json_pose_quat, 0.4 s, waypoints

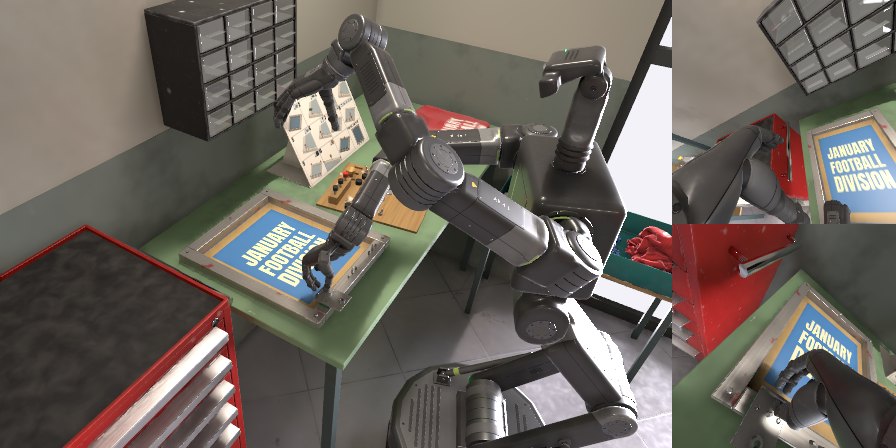R 504 86 60, -17 8 -98, 93 -32 -19, 13, tips 15 33 124, 23 61 125, 6 61 125, -10 39 64, -22 40 58. L 559 18 476, 0 0 -100, -100 0 0, 96, tips 15 12 123, 21 -106 124, 4 -106 125, -13 -107 122, -28 -104 102. Base. Camera 336 986 975, 12 -78 -61, -98 -19 5
{"right": {"position": [0.504, 0.086, 0.060], "rotation": [0.081, -0.812, -0.575, 0.047], "gripper": 0.013, "thumb": [0.015, 0.033, 0.124], "index": [0.023, 0.061, 0.125], "middle": [0.006, 0.061, 0.125], "ring": [-0.010, 0.039, 0.064], "little": [-0.022, 0.040, 0.058]}, "left": {"position": [0.559, 0.018, 0.476], "rotation": [0.001, 0.707, -0.707, 0.000], "gripper": 0.096, "thumb": [0.015, 0.012, 0.123], "index": [0.021, -0.106, 0.124], "middle": [0.004, -0.106, 0.125], "ring": [-0.013, -0.107, 0.122], "little": [-0.028, -0.104, 0.102]}, "base": [0.000, 0.000, 0.000]}

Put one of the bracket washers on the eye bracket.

{"right": {"position": [0.504, 0.086, 0.085], "thumb": [0.015, 0.032, 0.124], "index": [0.023, 0.061, 0.126], "ring": [-0.010, 0.040, 0.065]}}
